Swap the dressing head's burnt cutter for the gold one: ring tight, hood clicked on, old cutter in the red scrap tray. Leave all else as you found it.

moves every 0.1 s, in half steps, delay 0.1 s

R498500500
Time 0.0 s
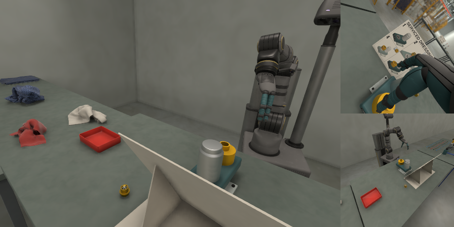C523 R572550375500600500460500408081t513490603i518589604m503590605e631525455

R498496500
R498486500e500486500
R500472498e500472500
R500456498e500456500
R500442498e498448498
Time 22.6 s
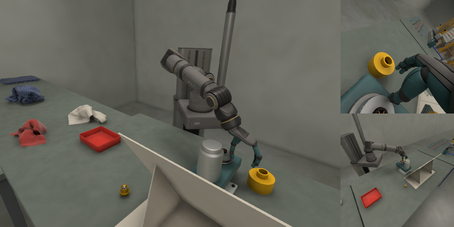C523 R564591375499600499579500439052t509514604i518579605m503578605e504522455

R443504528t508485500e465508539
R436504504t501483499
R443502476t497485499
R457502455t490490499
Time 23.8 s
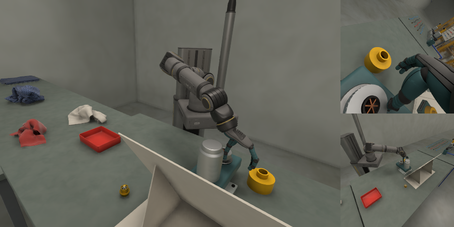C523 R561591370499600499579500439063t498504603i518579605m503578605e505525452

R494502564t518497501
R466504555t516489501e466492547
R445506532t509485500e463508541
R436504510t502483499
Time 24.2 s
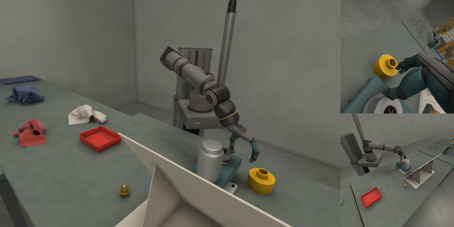C523 R562590379499600499579500439055t521511605i518579605m503578605e501522459

R440504498t497487499
R450502496t492492499
R466500503t495497500
R478500509t493504501i500497500m501497500
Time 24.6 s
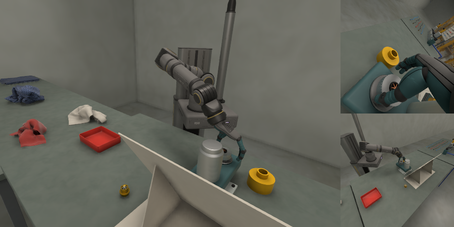C523 R552591380500600500579500438072t519495604i518579605m503578605e497525462

R488500510t494509501i500495500m501495500
Ri500495500
Rt498506500i500495500m500495500
Rt499505500i500495500m500495500
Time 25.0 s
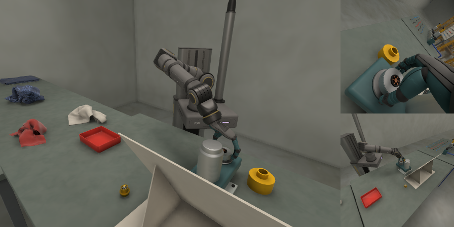C523 R550591381500600500579500438060t513502604i517574605m504574605e496525464

Rt500505500i500495500m500495500
Rt500505500i501500500m500495500
Rt500505500i500501500m499500500
Rt500503500i500498500m500499500
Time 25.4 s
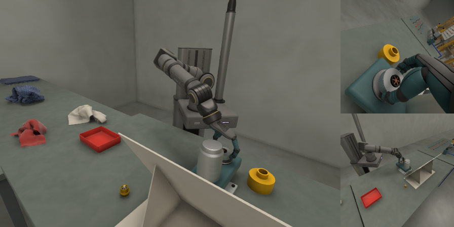C523 R550591381500600500579500438052t513506604i518572605m504570606e496525464

Rt500509500i500493500m500496499
Rt500515499i500488499m500493499
Rt500518498i500487499m500492498
R500500500500494500500t500518498i499487499m500492499
R498496500500466500500t501518498
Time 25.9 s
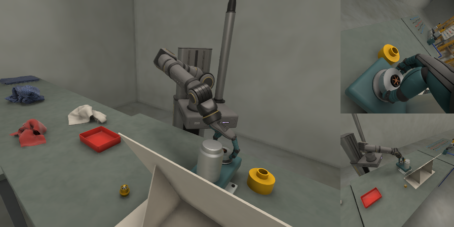C523 R550591381500600500579500439049t513508605i518570605m503570605e496525464

R498494500500434500500
R498492500500406500500
R498494500500400498500
R500496500500424498500
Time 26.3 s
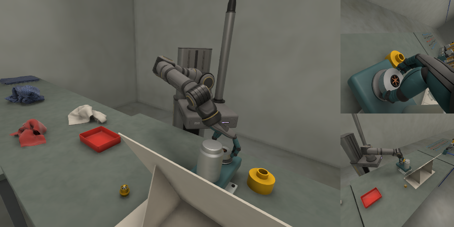C523 R550590381500600499597500476049t513508605i517570605m503570605e496535457

R500498500
R500498500500484500500
hold
hold
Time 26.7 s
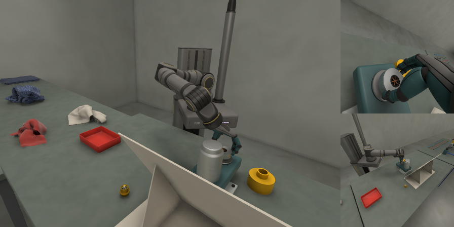C523 R550590381500600500600500495049t513508605i517570605m503569605e498538453

hold
R500498498
R502492498
R502476498
R500454500500502500500t500518498
R488436506500510500500e495474518
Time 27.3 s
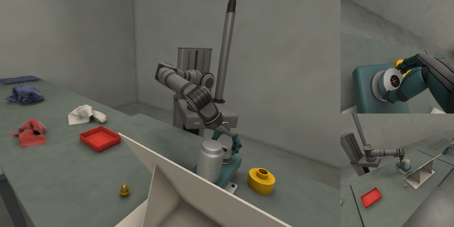C523 R550588381500600500600500494049t513508605i517570605m503569605e498537453

R472432513502522500500e485468538
R443466524500544500500e464472569
R421512533500564500500
R403552539500576500500
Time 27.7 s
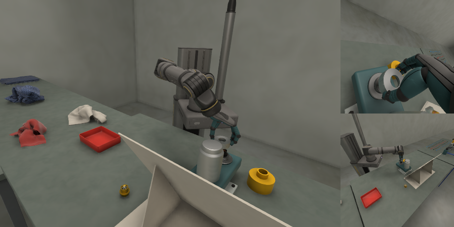C523 R545580383500600500598500480049t513508605i517570605m503569605e494532462

R397568543500582500500
R397572543500582500500
R399572543500582500500
R409572539500574498500
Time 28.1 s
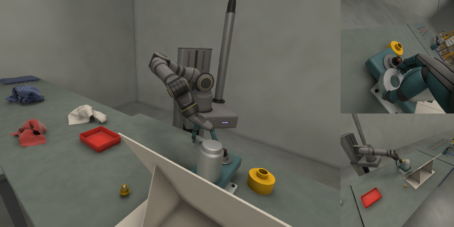C523 R529590390500600500579500439049t513508605i517570605m503569605e489528480

R423572531500562498500
R447576522500542500500e499494524
R472580511502524500500
R488572506
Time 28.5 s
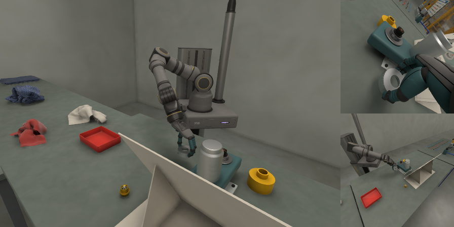C523 R517602395500600500555499417049t513508605i517570605m503569605e489526486

R498560502500504500500
R500536500
hold
hold
